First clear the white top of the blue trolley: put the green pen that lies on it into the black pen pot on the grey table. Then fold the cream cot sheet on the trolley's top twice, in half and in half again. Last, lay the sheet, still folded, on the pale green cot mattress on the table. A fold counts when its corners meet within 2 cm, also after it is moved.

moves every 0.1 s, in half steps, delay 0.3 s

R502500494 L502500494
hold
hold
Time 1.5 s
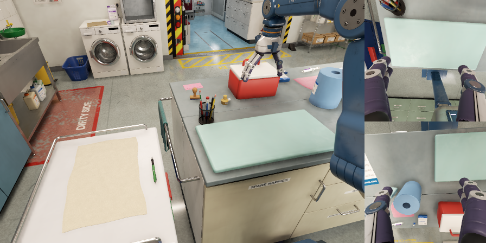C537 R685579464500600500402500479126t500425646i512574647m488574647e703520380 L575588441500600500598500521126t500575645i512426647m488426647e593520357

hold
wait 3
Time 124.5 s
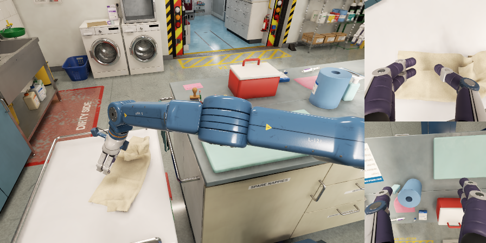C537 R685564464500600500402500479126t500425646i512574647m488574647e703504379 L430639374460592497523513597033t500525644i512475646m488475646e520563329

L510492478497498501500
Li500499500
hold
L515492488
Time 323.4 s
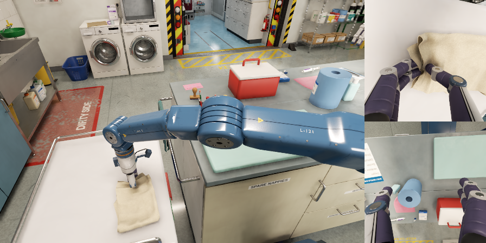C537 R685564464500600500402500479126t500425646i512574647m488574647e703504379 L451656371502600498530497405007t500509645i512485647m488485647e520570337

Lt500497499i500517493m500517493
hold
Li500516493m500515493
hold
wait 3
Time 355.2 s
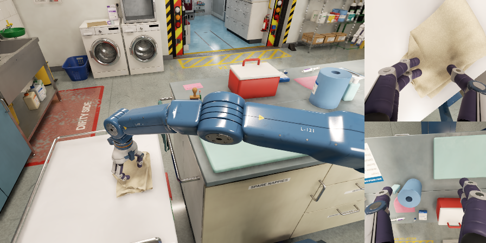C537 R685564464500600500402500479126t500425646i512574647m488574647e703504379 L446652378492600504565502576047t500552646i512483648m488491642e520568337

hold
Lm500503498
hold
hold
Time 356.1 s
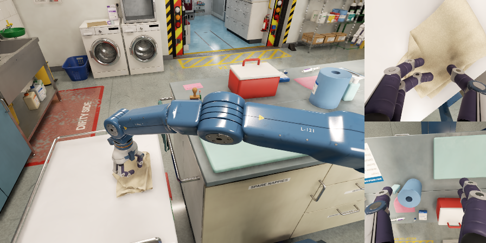C537 R685564464500600500402500479126t500425646i512574647m488574647e703504379 L446653378492600504565502576035t500552646i512490647m488508633e520568337

hold
L513494487500500500500
hold
hold
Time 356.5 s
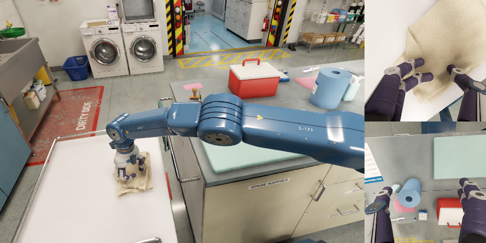C537 R685564464500600500402500479126t500425646i512574647m488574647e703504379 L447656378492600503565502576035t500552646i512490647m488508633e520569338

hold
Li500490500
Li500491499
Li500491500
Li500489501
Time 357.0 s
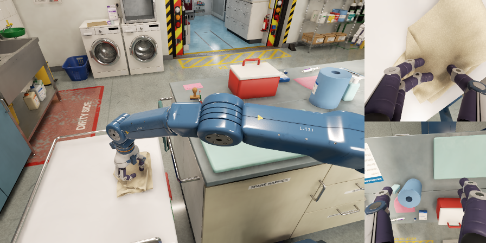C537 R685564464500600500402500479126t500425646i512574647m488574647e703504379 L447656378493600504565502576035t500552646i512490646m488508633e520569338

Li500487501
Li500488501
hold
hold
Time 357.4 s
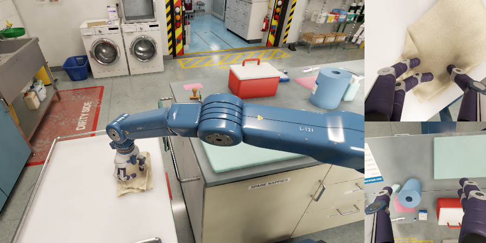C537 R685564464500600500402500479126t500425646i512574647m488574647e703504379 L447656378493600504565502576040t500552646i512481646m488508633e520569338

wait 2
Li500483501
Li500482501
Li500482501
Li500482499
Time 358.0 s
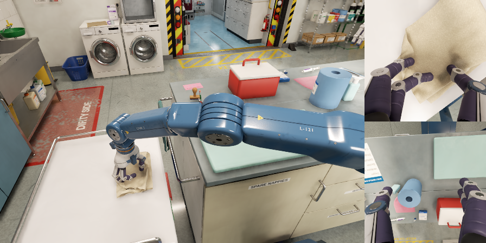C537 R685564464500600500402500479126t500425646i512574647m488574647e703504379 L447656378493600504565502576045t500552646i512471647m488508633e520569338

hold
hold
hold
hold
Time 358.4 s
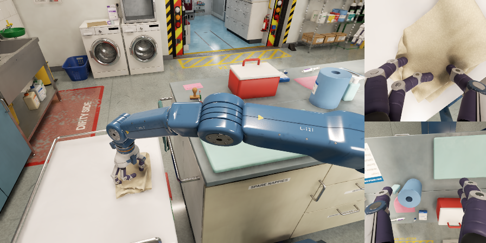C537 R685564464500600500402500479126t500425646i512574647m488574647e703504379 L447656378492600504565502576051t500551646i512456647m488508633e520569338

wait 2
Li500498502
Li500496501
Li500496501
Li500494500
Li500494500
Li500494500
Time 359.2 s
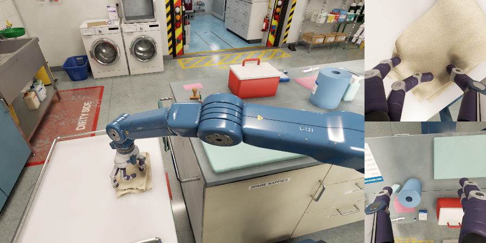C537 R685564464500600500402500479126t500425646i512574647m488574647e703504379 L447656378493600504565502576058t500551646i512443648m488508633e520569338

Li500494500
Li500494500
Li500494500
Li500494499
Li500494499
Li500494498
hold
Li500497499
hold
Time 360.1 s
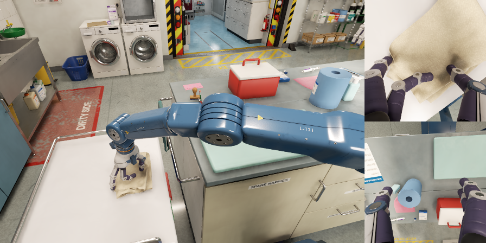C537 R685564464500600500402500479126t500425646i512574647m488574647e703504379 L447656378493600504565502576066t500551646i512427647m488508633e520569338

L511492487
L506480483
L501466477
L505462474500508500500
L512464470500518500500
L520472467499532497500
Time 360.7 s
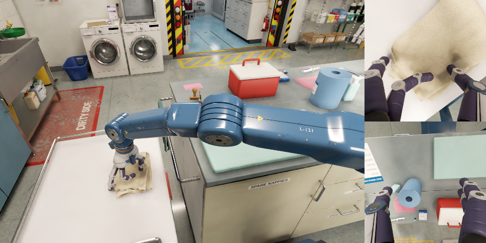C537 R685564464500600500402500479126t500425646i512574647m488574647e703504379 L446654376493600504565502576069t500552646i512424645m488508633e520569337

L526478462499544497500
L530484462499550496500
L531484460497550495500
L530484462497544495500
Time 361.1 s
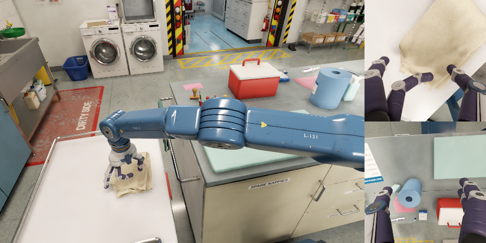C537 R685564464500600500402500479126t500425646i512574647m488574647e703504379 L447650373495600504578501563069t500552646i512424645m488508633e520568332

L528484467499536497500
L524486474501520498500
L519488481500506500500
hold
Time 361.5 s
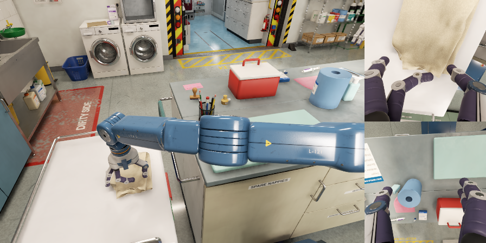C537 R685564464500600500402500479126t500425646i512574647m488574647e703504379 L450648368500600504595498532069t500552646i512424645m488508633e519569323

hold
hold
hold
L518490485
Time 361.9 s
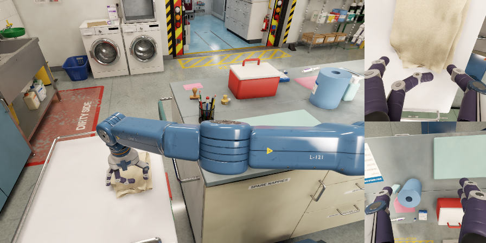C537 R685564464500600500402500479126t500425646i512574647m488574647e703504379 L451648367501600504596498527069t500552646i512424645m488508633e519571320

L518490483
L518490483
hold
L518490485500500500500
hold
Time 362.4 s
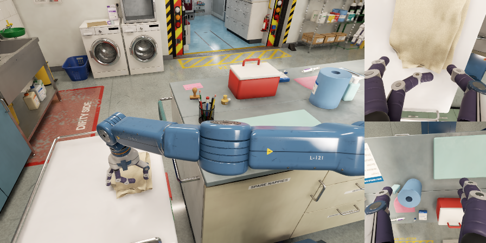C537 R685564464500600500402500479126t500425646i512574647m488574647e703504379 L451648367501600504596498527069t500552646i512424645m488508633e519571320

Lt500481500i500504501m500486509
Lt500479501i500507502m500485509
Lt500480501i500508502m500485509
Lt500483500i500507502m500484507
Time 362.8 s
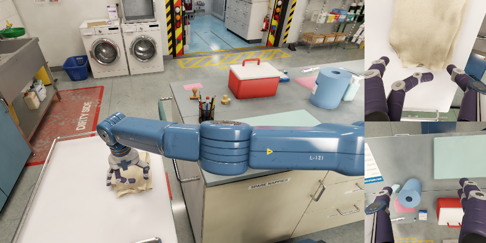C537 R685564464500600500402500479126t500425646i512574647m488574647e703504379 L451648367501600504596498527069t500552646i512424645m488508633e519571320

Lt500483499i500507501m500484505
Lt500486499i500506501m500486504
Li500505500m500487502
Li500505500m500487501
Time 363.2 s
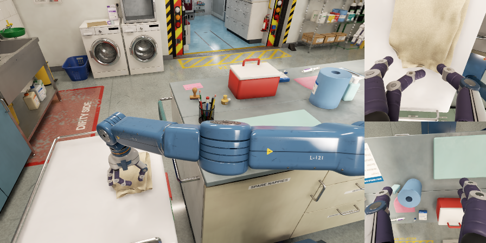C537 R685564464500600500402500479126t500425646i512574647m488574647e703504379 L451648367501600504596498527051t500530647i512431647m488492643e519571320

Li500505500m500488500
Li500506500m500492500
Li500506500
Li500505499
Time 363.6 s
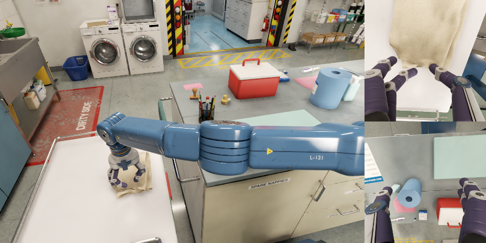C537 R685564464500600500402500479126t500425646i512574647m488574647e703504379 L451648367501600504596498527042t500516646i512438648m488475647e519571320

Li500505499
Lt500495500i500492500m500493500
Li500489499
Li500489499
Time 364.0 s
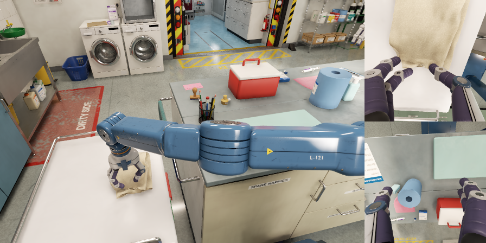C537 R685564464500600500402500479126t500425646i512574647m488574647e703504379 L451648367501600504596498527042t500516646i512446648m488468647e519571320

Li500490498
Li500492499
Li500493499
Li500493499
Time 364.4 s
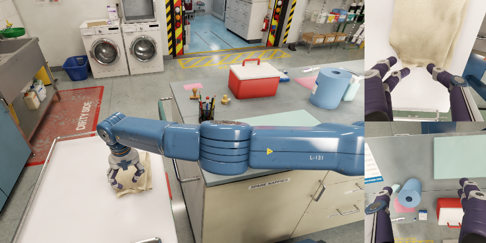C537 R685564464500600500402500479126t500425646i512574647m488574647e703504379 L451648367501600504596498527045t500511646i512436647m488462647e519571320

Li500494499
Li500494499
Li500493498
Li500494498
